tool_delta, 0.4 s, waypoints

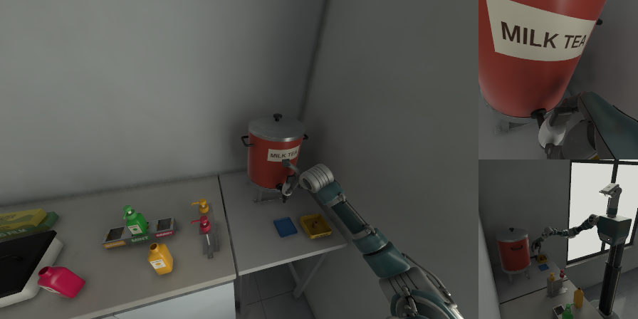R 219 522 509, -30 94 17, 48 0 88, 33, tips 15 22 124, 24 71 126, 7 69 125, -10 43 56, -22 41 51. Base. Camera 723, 0 58 81, 100 0 0

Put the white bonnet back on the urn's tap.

R499499502493499522503t500499500i500502500m500501500r500500500l500500500 B500500500
